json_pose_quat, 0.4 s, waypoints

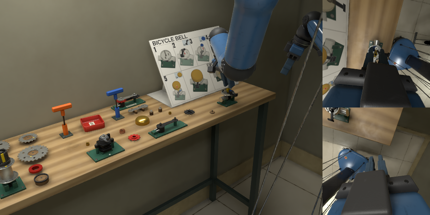R 460 -271 133, 27 21 -94, 62 -79 0, 14. L 545 -50 89, 7 -32 -94, -98 -21 0, 19. Base. Camera -516 733 603, 83 -36 -43, -42 -91 -4
{"right": {"position": [0.460, -0.271, 0.133], "rotation": [0.055, -0.930, -0.323, -0.165], "gripper": 0.014}, "left": {"position": [0.545, -0.050, 0.089], "rotation": [0.105, 0.768, -0.618, 0.132], "gripper": 0.019}, "base": [0.000, 0.000, 0.000]}

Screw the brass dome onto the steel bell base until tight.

{"right": {"position": [0.460, -0.271, 0.134]}, "left": {"position": [0.545, -0.050, 0.112]}}
